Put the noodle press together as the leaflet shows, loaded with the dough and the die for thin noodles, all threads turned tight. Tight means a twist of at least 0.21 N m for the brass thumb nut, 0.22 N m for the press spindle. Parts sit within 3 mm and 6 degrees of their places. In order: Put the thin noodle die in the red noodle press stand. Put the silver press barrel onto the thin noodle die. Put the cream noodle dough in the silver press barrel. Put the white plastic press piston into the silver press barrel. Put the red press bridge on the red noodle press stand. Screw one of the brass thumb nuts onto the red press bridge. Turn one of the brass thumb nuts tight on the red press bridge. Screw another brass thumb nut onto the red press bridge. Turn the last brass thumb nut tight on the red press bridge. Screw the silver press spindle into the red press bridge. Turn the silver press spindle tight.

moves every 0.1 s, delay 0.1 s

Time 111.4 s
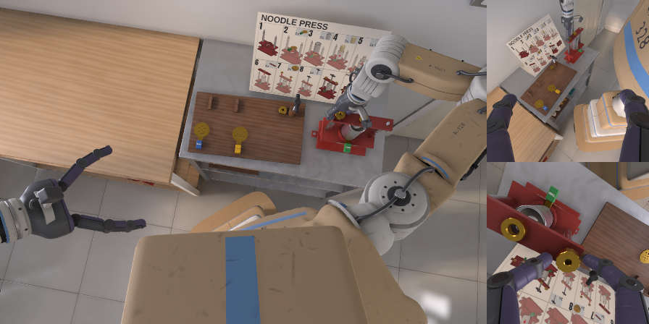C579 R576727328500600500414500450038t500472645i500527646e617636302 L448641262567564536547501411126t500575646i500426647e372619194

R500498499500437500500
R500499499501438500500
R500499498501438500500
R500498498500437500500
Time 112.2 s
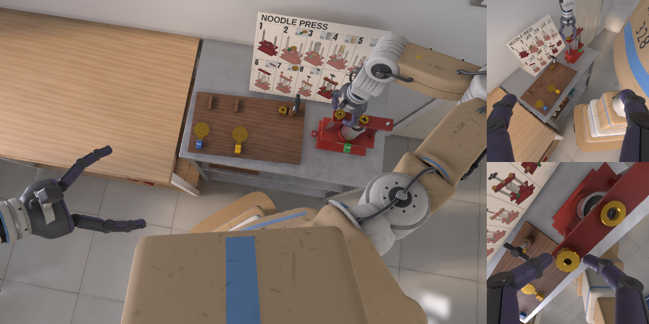C579 R576728328500600500567500426038t500472645i500527646e616636302 L448641262567564536547501411126t500575646i500426647e372619194

R500498498501437500500
R500498498500437500500t500504500i500495500
R500499499500438500500
R500499499500443500500
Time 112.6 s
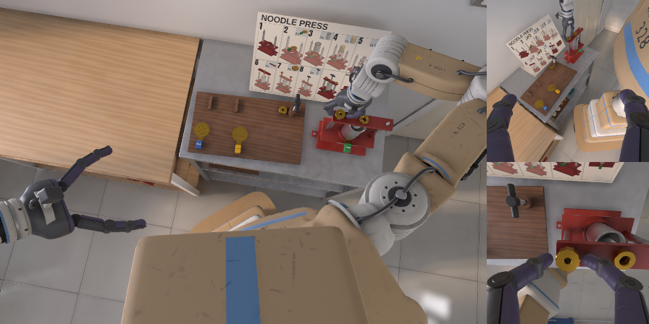C579 R576727328500600500600500506032t500475645i500524646e617636302 L448641262567564536547501411126t500575646i500426647e372619194

R500498499501462500500t500504500i500495500
R500498498501485500500i500495500
Rt500504500i500495500
Rt500508497i500486495
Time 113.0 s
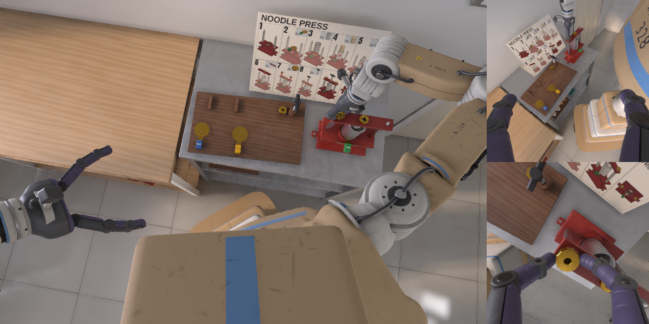C579 R576727328500600500592500539027t500478646i500521647e617636302 L448641262567564536547501411126t500575646i500426647e372619194

Rt500518493i500472487
R500499499500504500500t500526488i500461478
R500498499500524500500i500463479
R499498499500547500500t500527487i500462479
